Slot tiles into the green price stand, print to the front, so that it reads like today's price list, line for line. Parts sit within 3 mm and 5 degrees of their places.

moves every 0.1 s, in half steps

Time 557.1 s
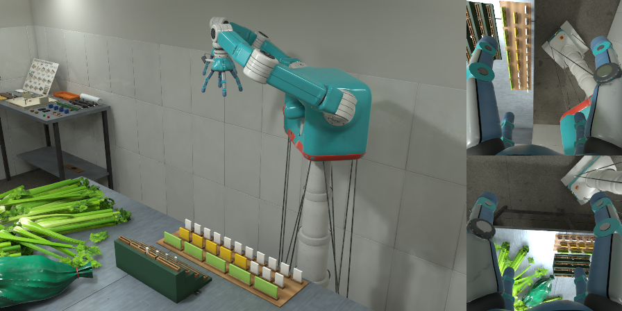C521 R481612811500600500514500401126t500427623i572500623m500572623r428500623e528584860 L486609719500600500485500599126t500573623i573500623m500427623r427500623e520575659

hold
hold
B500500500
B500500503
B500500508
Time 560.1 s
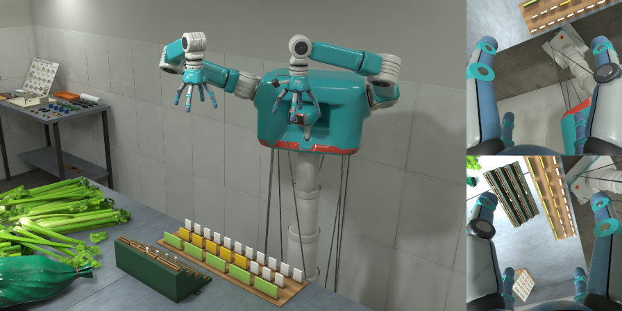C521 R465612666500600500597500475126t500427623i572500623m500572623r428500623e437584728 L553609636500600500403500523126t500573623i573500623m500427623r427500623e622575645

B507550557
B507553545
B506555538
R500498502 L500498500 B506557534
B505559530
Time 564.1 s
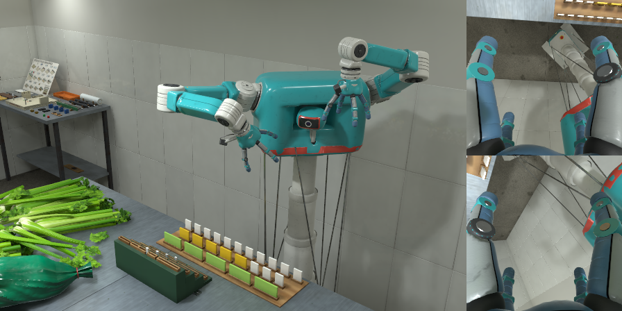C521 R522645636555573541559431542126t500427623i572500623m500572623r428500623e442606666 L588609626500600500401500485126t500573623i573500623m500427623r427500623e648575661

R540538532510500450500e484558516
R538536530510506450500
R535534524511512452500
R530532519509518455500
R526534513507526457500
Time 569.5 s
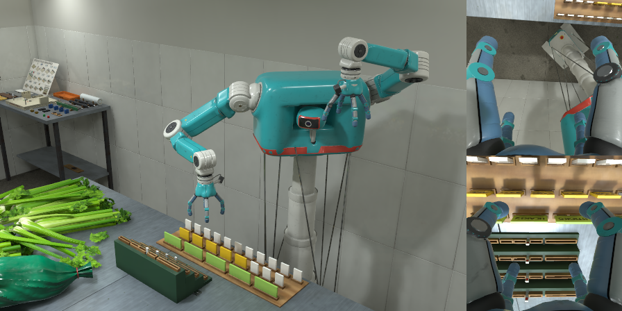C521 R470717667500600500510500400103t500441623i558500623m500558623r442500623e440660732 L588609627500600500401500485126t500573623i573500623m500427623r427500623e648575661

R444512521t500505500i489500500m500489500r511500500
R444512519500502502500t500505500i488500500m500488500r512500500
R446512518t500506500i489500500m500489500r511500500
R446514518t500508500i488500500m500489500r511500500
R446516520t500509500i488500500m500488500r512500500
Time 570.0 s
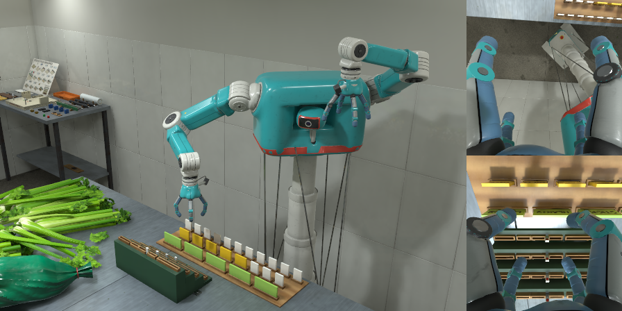C521 R457721672500600500509500400080t500450623i543500623m500543623r457500623e439653740 L588609627500600500401500485126t500573623i573500623m500427623r427500623e648575661

R446518520t500509500i488500500m500488500r512500500
R448520518t500508500i488500500m500488500r512500500
R448520516t500512500i494500500m500492500r508500500
R450524518t500512500i494500500m500494500r506500500
R450526518t500512500i496500500m500496500r504500500
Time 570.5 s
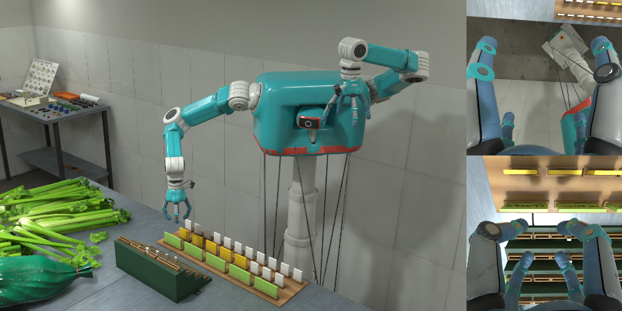C521 R441727677500600500509500400047t500468623i528500624m500528624r472500624e438650745 L588609627500600500401500485126t500573623i573500623m500427623r427500623e648575661

R454530517t500504499i492500498m500492498r508500498
R457536515t500514495i477500490m500477490r523500490
R465542512t500504499i495500498m500495498r505500498
R477542507t500513496i486500494m500486494r514500494
R488536503t500496503i512500505m500512505r488500505
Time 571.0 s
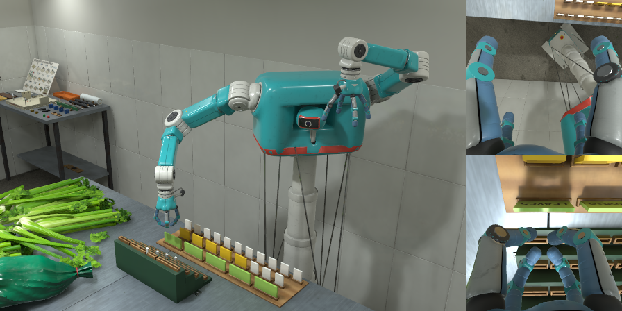C521 R433737680500600501509500400022t500479621i514500619m500514619r486500619e440652745 L588609627500600500401500485126t500573623i573500623m500427623r427500623e648575661

R494528503
R498520502
R500510500498502500500
hold
hold
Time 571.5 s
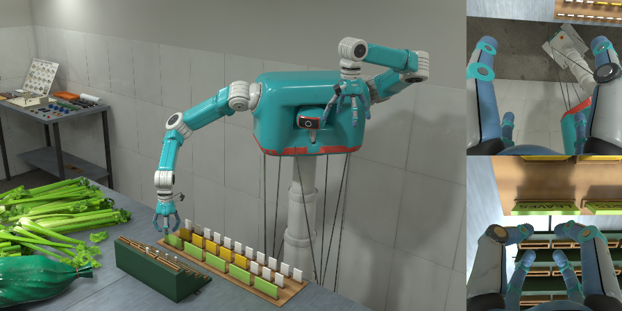C521 R432742680500600500508500400038t500474624i525500623m500525623r475500623e441655744 L588609627500600500401500485126t500573623i573500623m500427623r427500623e648575661

R500496502
R502500504t500506500i495500500m500495500r505500500
R514522517
R526544531500498500500t500506500i494500500m500494500r506500500
R523550528t500506500i494500500m500494500r506500500
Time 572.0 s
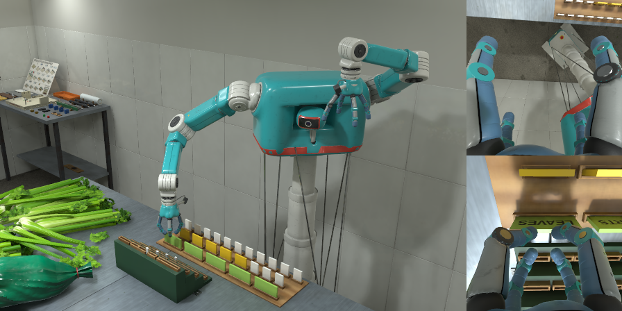C521 R436748685500600500509500400026t500480624i520500623m500520623r480500623e443657746 L588609627500600500401500485126t500573623i573500623m500427623r427500623e648575661

R512542515t500506500i494500500m500494500r506500500
R504532504t500506500i494500500m500494500r506500500
R502522502t500506500i494500500m500494500r506500500
R500510500t500506500i494500500m500494500r506500500
R500502500t500506499i494500499m500494499r506500499
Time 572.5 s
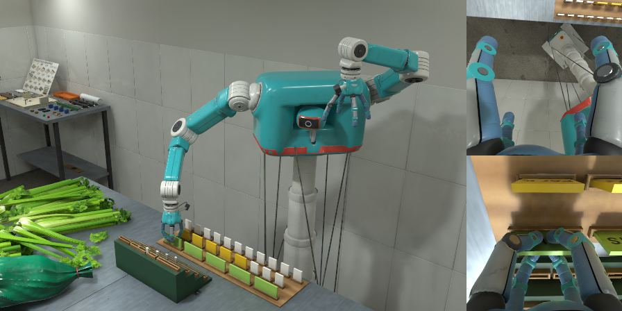C521 R437755685500600500509500400010t500489624i512500624m500513624r487500624e446662745 L588609627500600500401500485126t500573623i573500623m500427623r427500623e648575661

Rt500501499i494500499m500498499r502500499
Rt500508496i491500495m500490495r510500495
Rt500520487i475500482m500473481r527500481
R500496502t500529477i463500466m500461465r539500465
R500482502t500531473i462500460m500460459r540500459
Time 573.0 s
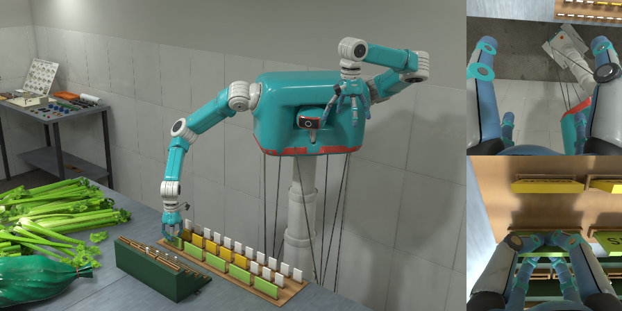C521 R437755685500600500509500400005t500492622i509500622m500510623r490500623e446662745 L588609627500600500401500485126t500573623i573500623m500427623r427500623e648575661

R500466502t500530474i462500461
R502448500t500529475
R503434494
R510424479
R520424461e484482488
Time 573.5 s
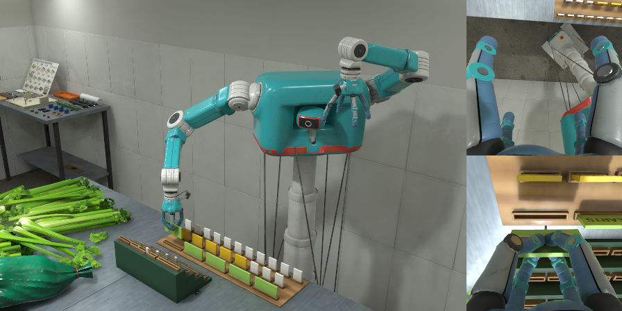C521 R438739682500600500509500400004t500492622i509500622m500510623r490500623e442654747 L588609627500600500401500485126t500573623i573500623m500427623r427500623e648575661

R533446440
R542474425
R545500418
R547514416
R547522416
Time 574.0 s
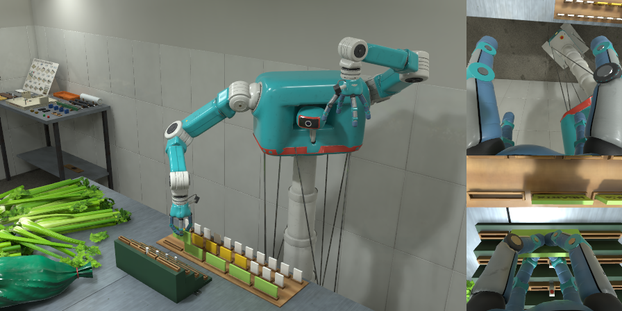C521 R449737661500600500509500400004t500492622i509500622m500510623r490500623e441661733 L588609627500600500401500485126t500573623i573500623m500427623r427500623e649575661

R545524418
R545524418
R545524418500502498500
R542520427
R535518438500500500500
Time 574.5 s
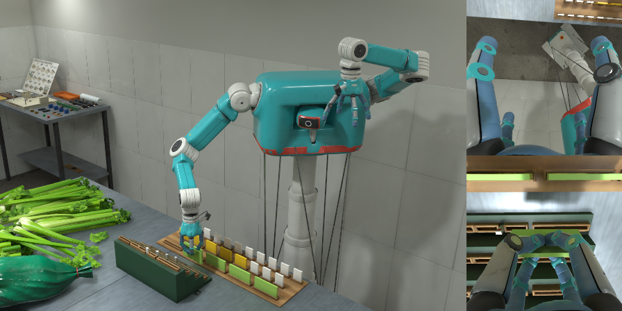C521 R461744640500600500508500400004t500492622i509500622m500510623r490500623e449672711 L588609626500600500401500485126t500573623i573500623m500427623r427500623e649575661

R525516457
R515514474
R507506487
hold
hold
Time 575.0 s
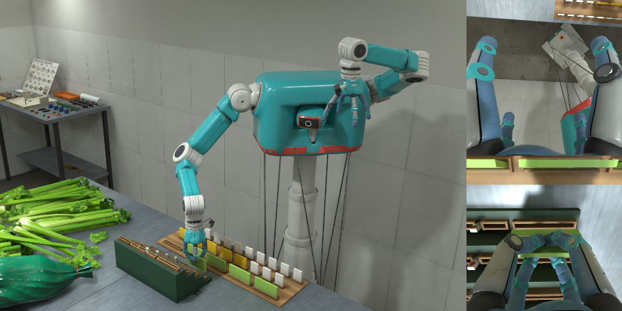C521 R463746634500600500509500400004t500492622i509500622m500510623r490500623e453674704 L588609627500600500401500485126t500573623i573500623m500427623r427500623e649575661

hold
hold
R498510502498500500500
R498522502494500503500
R498524504
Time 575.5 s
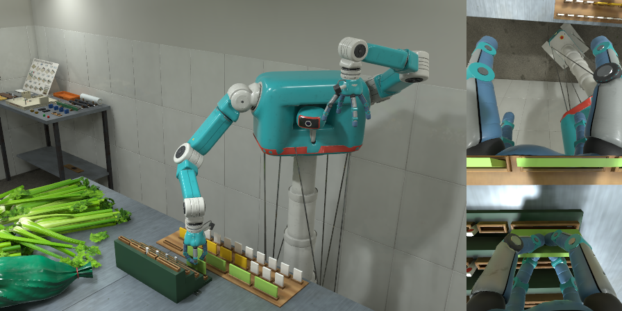C521 R463750635499600498509498400004t500492622i509500622m500510623r490500623e453675704 L588609627500600500401500485126t500573623i573500623m500427623r427500623e648575661

R500518502
R500516500
R500516500
R500512502t500528476
hold
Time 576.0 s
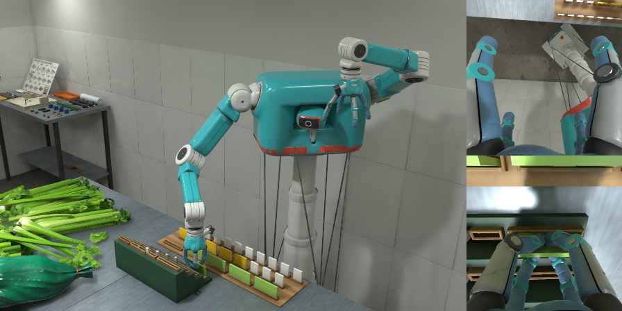C521 R463754635499600497509497400004t500492622i509500622m500510623r490500623e455676704 L588609627500600500401500485126t500573623i573500623m500427623r427500623e648575661

hold
Rt500516490i477501483m499475483r524501483
Rt500501500i499500500m500499500r501500500
Rt500499500i501500500m500501500r499500500
Rt500498500i503500500m500503500r498500500
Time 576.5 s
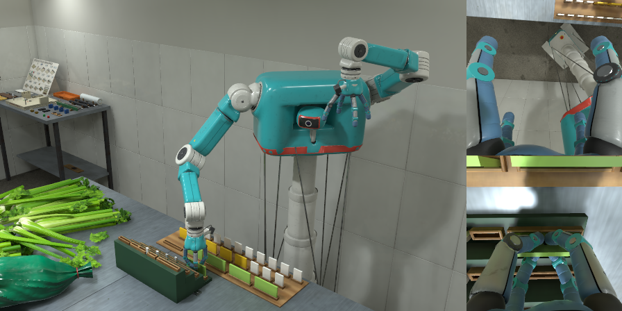C521 R463754635499600497509497400009t500490623i510500623m500512624r488500623e455676704 L588609627500600500401500485126t500573623i573500623m500427623r427500623e648575661

Rt500497499i504500499m500503499r497500499
Rt500497499m500503499
Ri503500500r498500499
Ri501500500r498500500
Rt500499500r499500500
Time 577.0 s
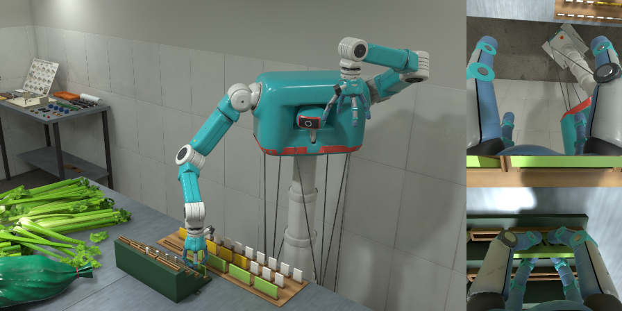C521 R463754635499600497509498400015t500487622i514500622m500515622r485500622e455676704 L588609627500600500401500485126t500573623i573500623m500427623r427500623e648575661

Rt500498501i501500501
Rm500500501r500500501
Ri501500501
Ri501500500
R498486502t500491500i509500500m500508500r492500500
